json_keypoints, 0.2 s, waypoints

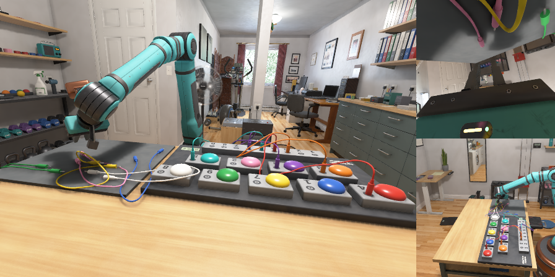R 670 -132 79, -25 -75 -62, 95 -32 0, 24. Base. Camera 1115 511 289, -89 -35 -29, -38 92 3
{"arm": {"points": [700.0, -41.9, 152.9, 648.9, -124.5, 79.0, 690.9, -138.6, 79.0]}, "base": [0.0, 0.0, 0.000]}

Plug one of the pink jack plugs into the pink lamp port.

{"arm": {"points": [701.6, -42.8, 137.8, 649.0, -124.5, 64.0, 690.7, -139.3, 63.9]}, "base": [0.0, -0.1, 0.000]}
